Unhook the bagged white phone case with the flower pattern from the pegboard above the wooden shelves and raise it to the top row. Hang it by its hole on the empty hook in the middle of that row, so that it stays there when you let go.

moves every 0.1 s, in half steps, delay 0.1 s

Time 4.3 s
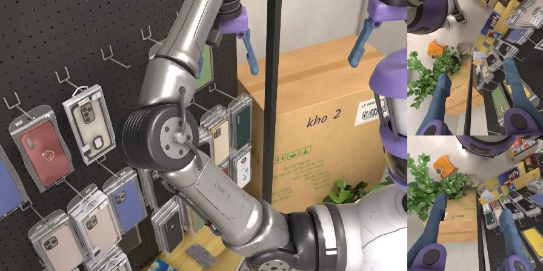C541 R581615429500600500400500499100e645591393 L503615428500600500400500499100e476598363

hold
R500502500 L500502500
R500510500e500510500 L500510500e500510500
R500520500e500522500 L500520500e500522500
R500530500e500532500 L500530500e501532501
R500538500e500538500 L500538500e500538500
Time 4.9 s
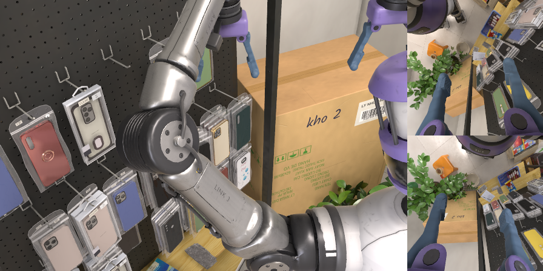C541 R581618429500600500400500499100e646594393 L503618428500600500400500499100e476601363

R500546500e503542500 L500546500e499542499
R500552500e506542500 L500552500e495544497
R500546500e503540500 L500548500e496544498
R500540500e500540500 L500540500e500540500
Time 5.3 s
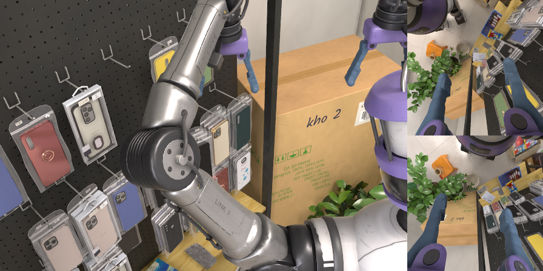C541 R581628429500600500400500499100e646602393 L503628428500600500400500499100e475610362

R500540500e500540500 L500538500e500540500
R500540500e500540500 L500540500e500540500
R500538500e500540500 L500538500e501540501
R500540500e500540500 L500540500e500540500
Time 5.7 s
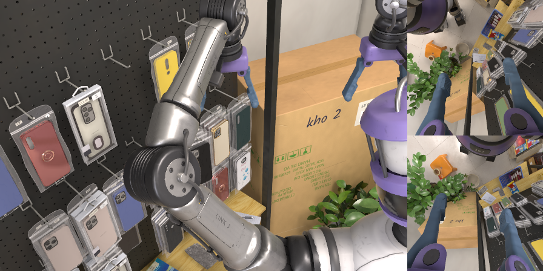C541 R581637429500600500400500499100e646611393 L503637428500600500400500499100e475619362

R500540500e500540500 L500538500e500540500
R500540500e500540500 L500540500e500540500
R500538500e500540500 L500540500e501540501
R500540500e500540500 L500540500e500540500
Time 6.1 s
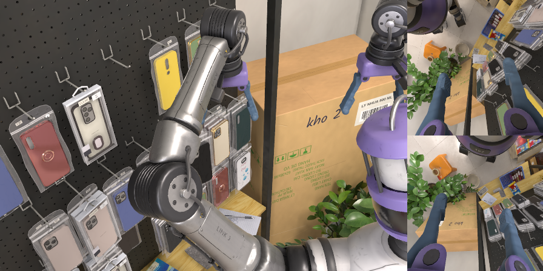C541 R581646429500600500400500499100e646620393 L503646428500600500400500499100e475628362

R500540500e500540500 L500540500e500540500
R500542500e500540500 L500542500e500540500
R500540500e500540500 L500540500e500540500
R500538500e500540500 L500538500e501540501
